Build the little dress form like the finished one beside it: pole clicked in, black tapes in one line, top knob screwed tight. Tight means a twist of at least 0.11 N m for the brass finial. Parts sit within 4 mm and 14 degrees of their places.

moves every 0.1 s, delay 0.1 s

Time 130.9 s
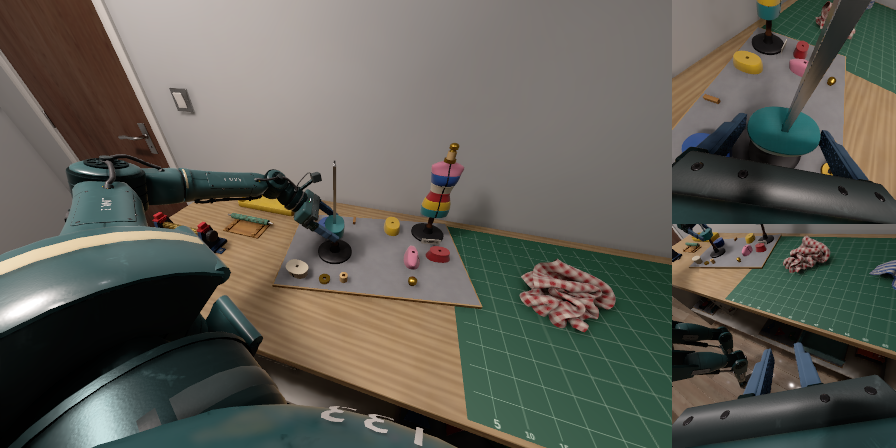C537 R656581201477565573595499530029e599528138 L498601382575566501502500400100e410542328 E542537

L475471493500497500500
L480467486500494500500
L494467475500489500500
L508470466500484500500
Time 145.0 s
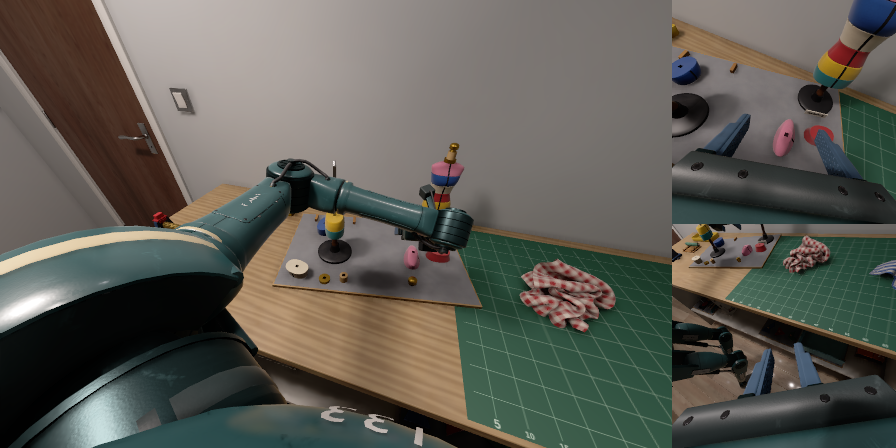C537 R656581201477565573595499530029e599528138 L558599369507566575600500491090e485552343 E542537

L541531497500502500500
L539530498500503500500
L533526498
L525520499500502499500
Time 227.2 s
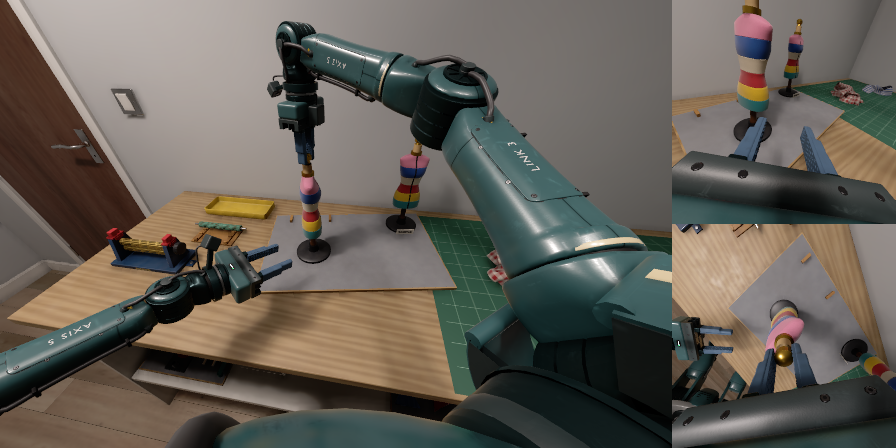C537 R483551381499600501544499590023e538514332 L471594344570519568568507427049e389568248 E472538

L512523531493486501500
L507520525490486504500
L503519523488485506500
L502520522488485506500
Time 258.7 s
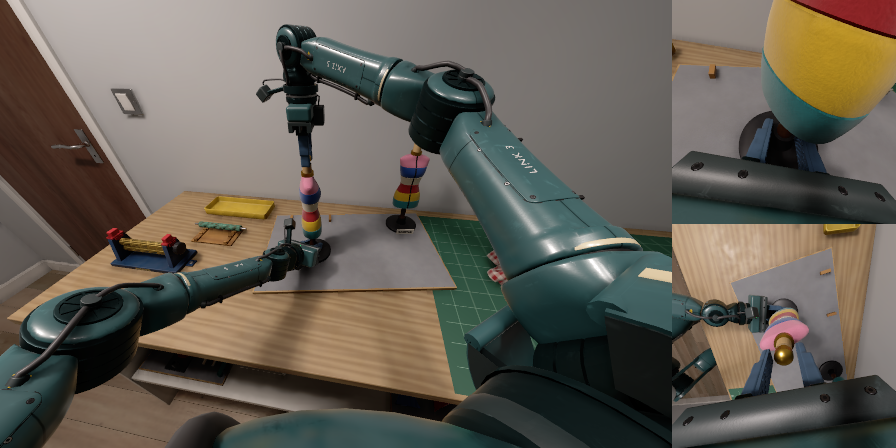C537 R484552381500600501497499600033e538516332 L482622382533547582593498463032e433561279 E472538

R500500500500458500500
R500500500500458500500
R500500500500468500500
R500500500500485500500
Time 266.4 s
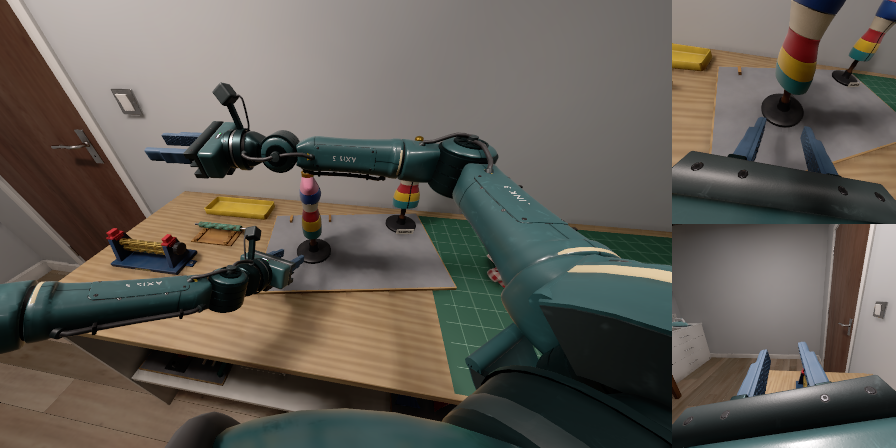C537 R422532350400498507507481598039e551530336 L471606354533547582593499463050e401545268 E472538

R510499524498513501500
R512500528497516501500
R512501528497517501500e497476491
R513500526497518501500e498483493
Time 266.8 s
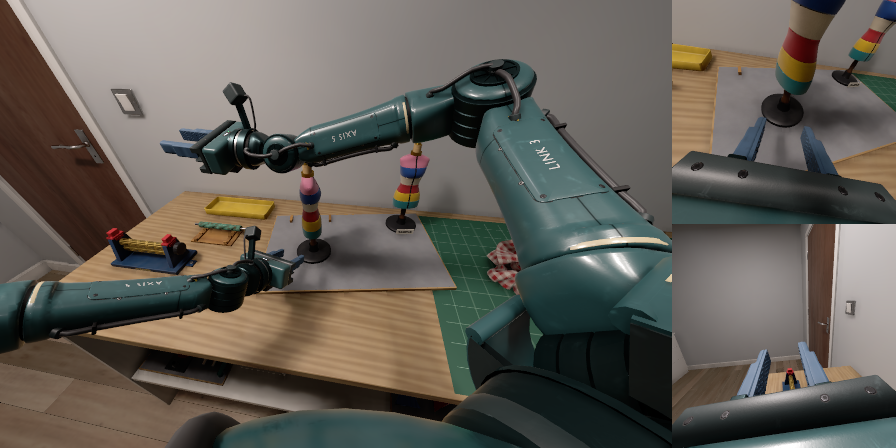C537 R427530361404495528528485595039e550511332 L471606354533547582593499463050e401545268 E472538

R516501525496518499500e499483493
R517501523495518497500e500482492
R518502519494515493500e501479489
R518504517493512488500e502473485
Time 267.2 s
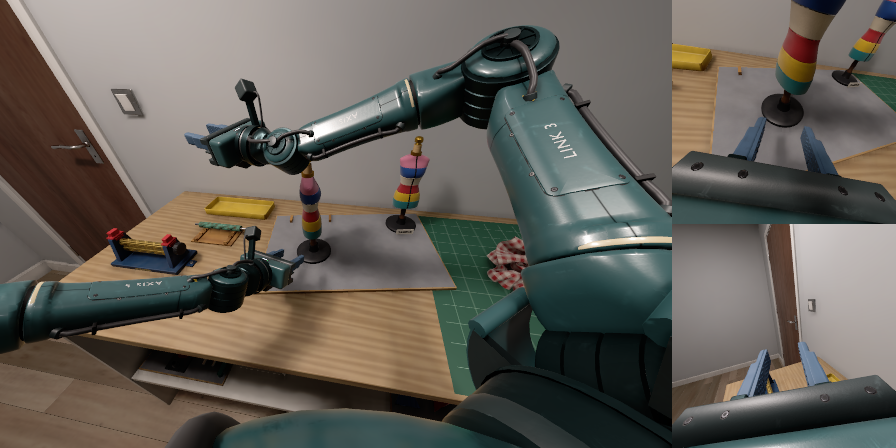C537 R434531370414502551551489585039e550504328 L471606354533547582593499463050e401545268 E472538

R520504514492510485500e500468480
R521504512491509485500e497465476
R523505510491510485500e493464472
R524504510491510485500e488464468
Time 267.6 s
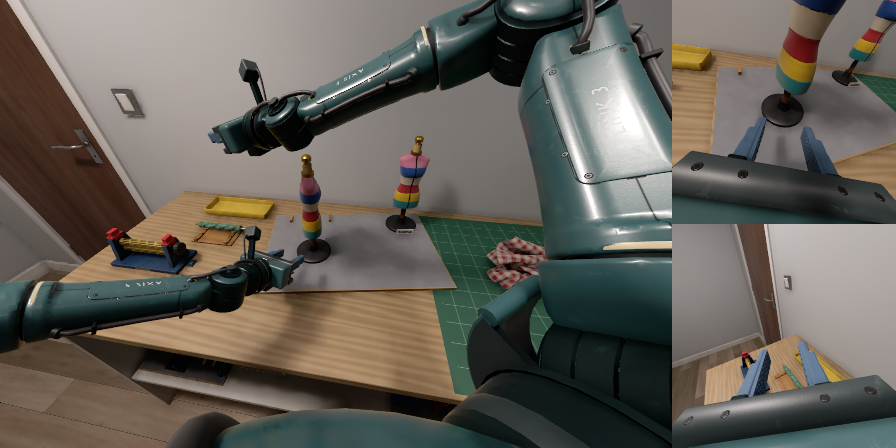C537 R443532376425526561560487579039e549490318 L471606354533547582593499463050e401545268 E472538

R523503509492509487500e490473473
R521501507493509488500e497485484
R520503504493508488500e500491491
R521503502493508487500e502494494
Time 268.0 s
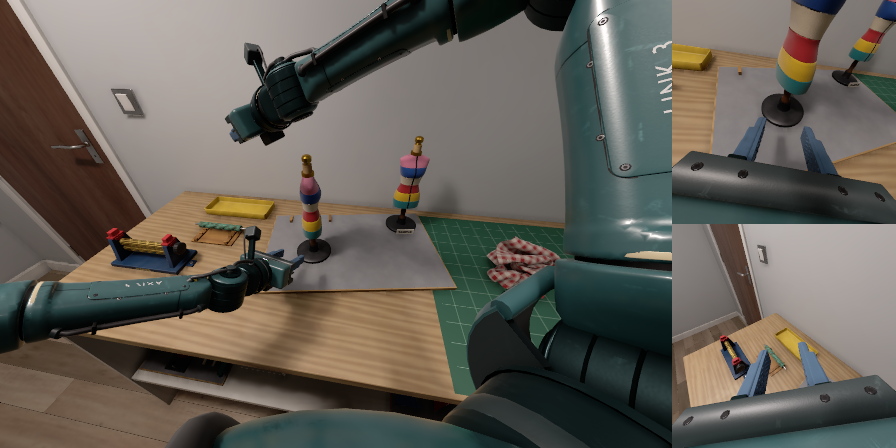C537 R452533379440545566567483572039e548482310 L471606354533547582593499463050e401545268 E472538

R523502501492509486500e507501501
R524503498490506486500e514508508
R525504495488501486500e519513513
R525503492487497486500e521517516
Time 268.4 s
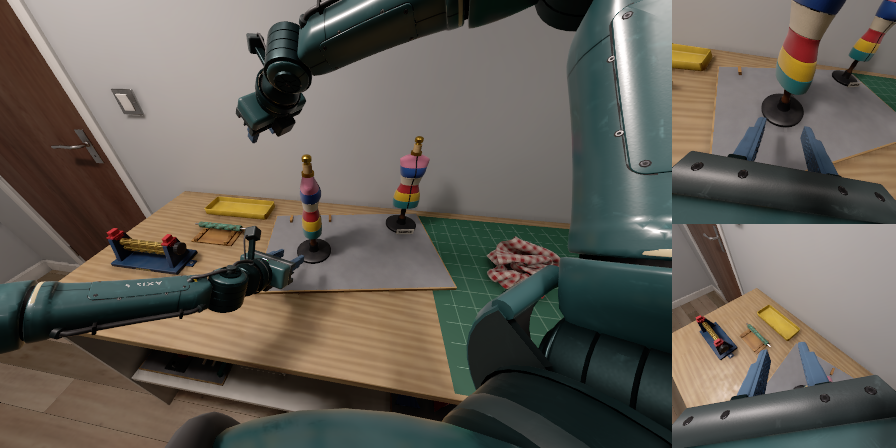C537 R463533378457565563569479569039e553484313 L471606354533547582593499463050e401545268 E472538

R525502489486495487500e520520517
R525501487486495488500e517520516
R525501485486495488500e512517512
R526501484486495487500e507510507
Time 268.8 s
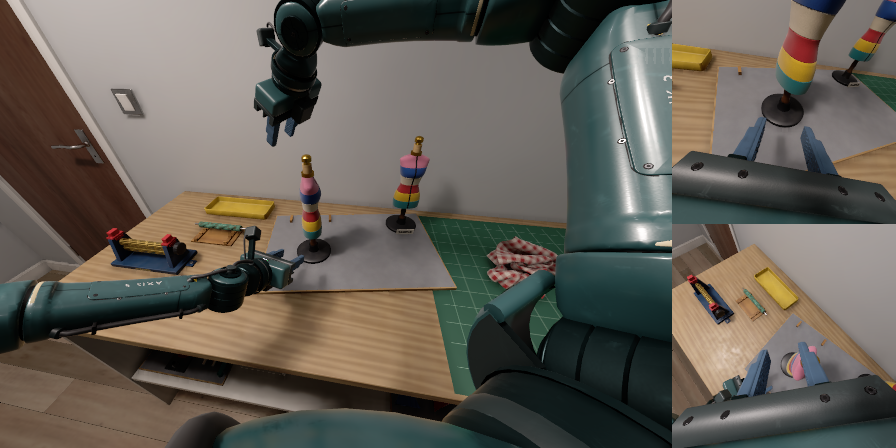C537 R472534374466582546562482577039e559490318 L471606354533547582593499463050e401545268 E472538

R526501483487495487500e503503502
R525500482487495487500
R526500482486495487500
R526500483486496487500
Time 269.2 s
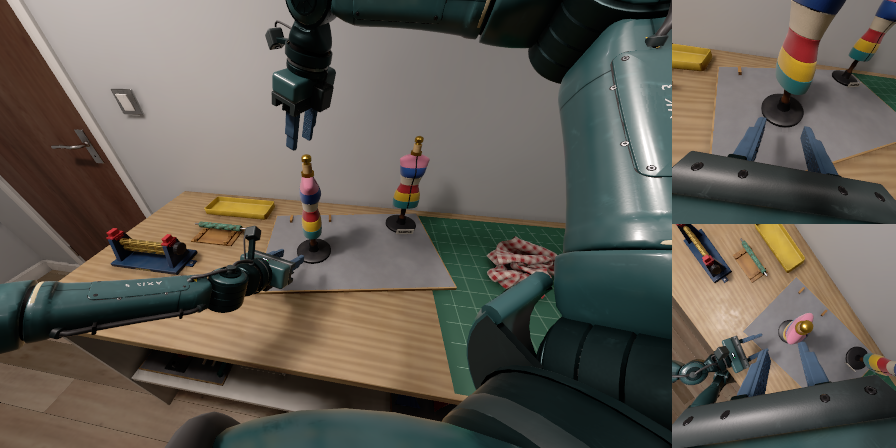C537 R485535365482596523551489585039e562493320 L471606354533547582593499463050e401545268 E472538

R526500483486496487500
R525500483486495488500
R522499485488496489500e497498499
R513499491493498493500
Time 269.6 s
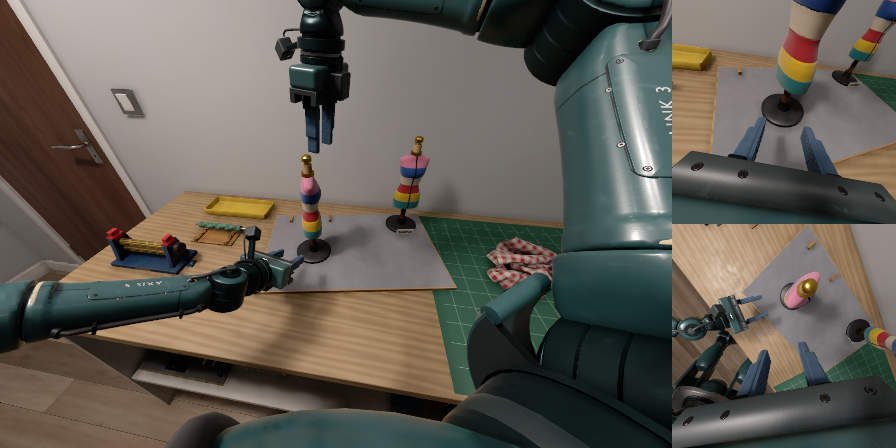C537 R495535358496600505545498589039e561493320 L471606354533547582593499463050e401545268 E472538

R504499497
hold
R500501501500500500500
hold
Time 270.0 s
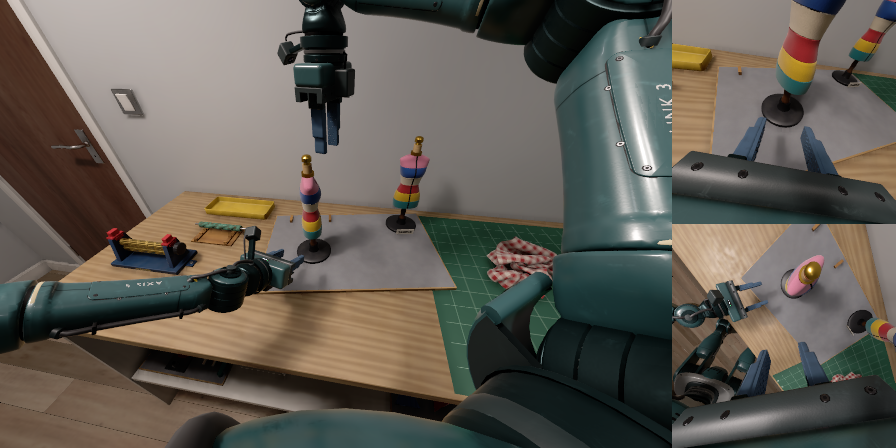C537 R497535357500600501544499590039e561493320 L471606354533547582593499463050e401545268 E472538

R500500500
hold
hold
hold
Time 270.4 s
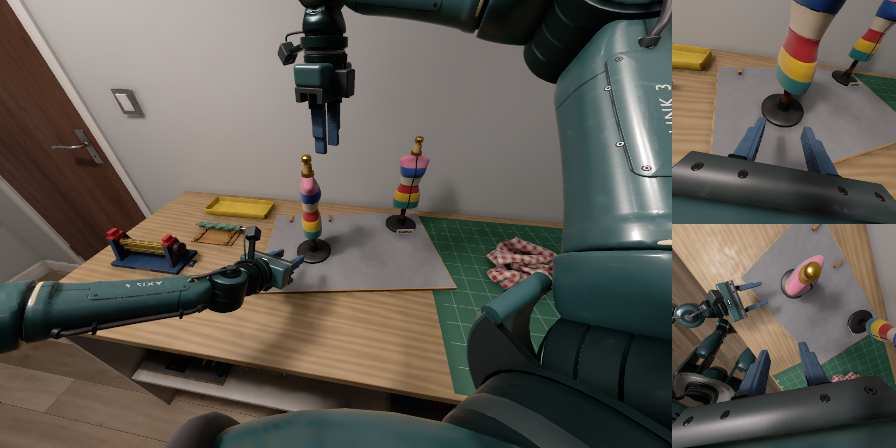C537 R497535357500600501544499590039e561493320 L471606354533547582593499463050e401545268 E472538

hold
hold
hold
hold
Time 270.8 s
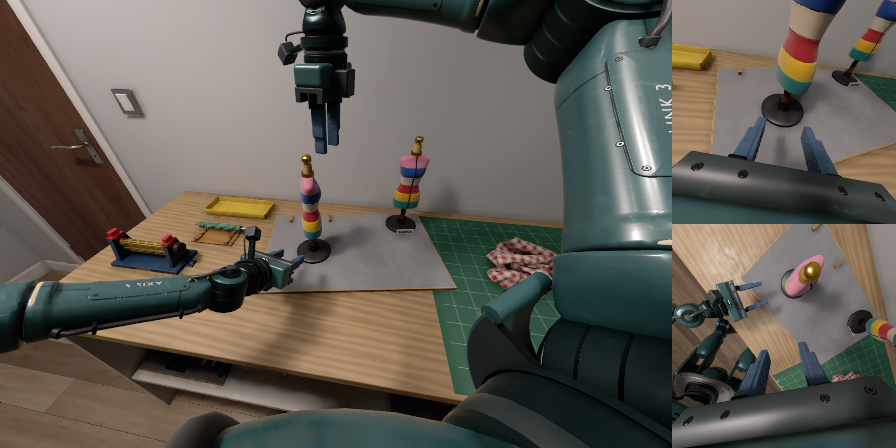C537 R497535357500600501544499590039e561493320 L471606354533547582593499463050e401545268 E472538

done
